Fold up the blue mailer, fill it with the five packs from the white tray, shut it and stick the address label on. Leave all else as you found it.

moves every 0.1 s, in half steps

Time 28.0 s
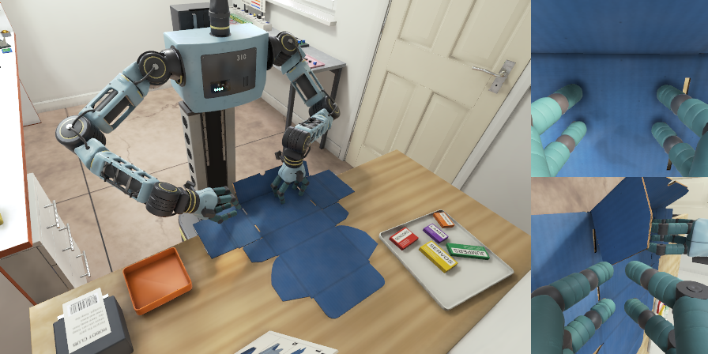C541 R484663400571554545546416529014t518485632i519515632m481515632r481486631e383620418 L530680433501600498585500553060t518538631i519462631m481462631r481538631e563637501

R489442397497500483500t500472499i500528499m500528499r500471499 L497514508482500488500
R500444397487502472500m500520499r500480499 L497514508480500487500
R522458412473504461500 L497514508480500487500i500500501
R537476426463506454500 L497514508479500489500
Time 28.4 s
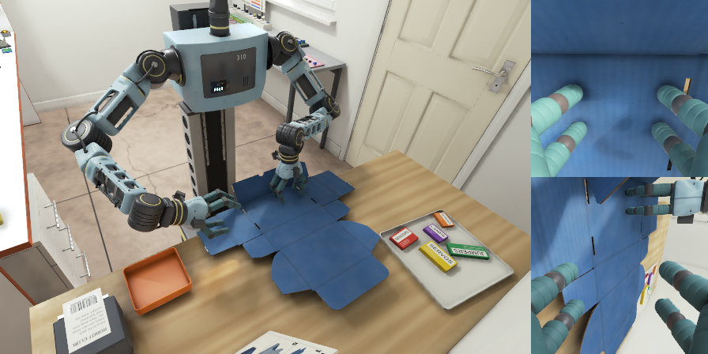C541 R483654383578546542534412534067t518458631i519541631m481541631r481459631e388621415 L530680433509599487584500554060t518539631i519462631m481462631r481538631e564638505

R543502442463506459500r500498500 L497514508479500489500m500499500
R541528453468506469500e538534501 L498514506478500486500t501499500
R534554463479506481500e544532498 L500514507478500486500
R529568471 L500512507480500487500
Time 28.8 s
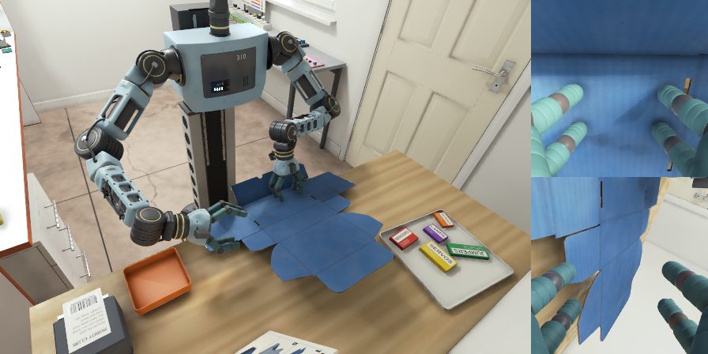C541 R490657373588536532517415549070t518457631i519543631m481543631r481457631e394627415 L529680434516595474584500554060t519539631i519462631m481462631r481538631e565639508

R519556482 L499512504487500491500t500498500
Lt500498501
L502512501
hold
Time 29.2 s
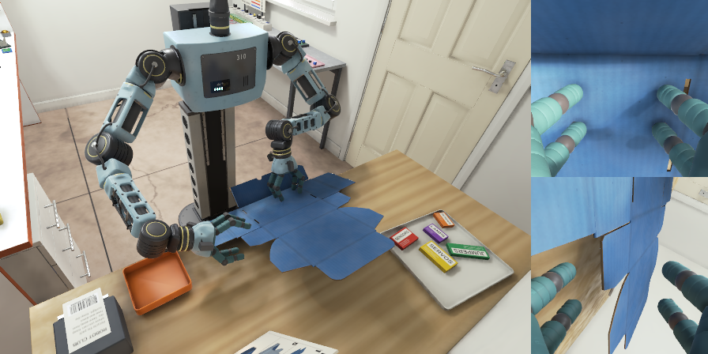C541 R492664371588535531516415551070t518457631i519543631m481543631r481457631e399630415 L529680434520593468584500554060t519538631i519462631m481462631r481538631e566639510

hold
R526500515500500500500
R545498530 Li500499500
R555486541 Lr500501500
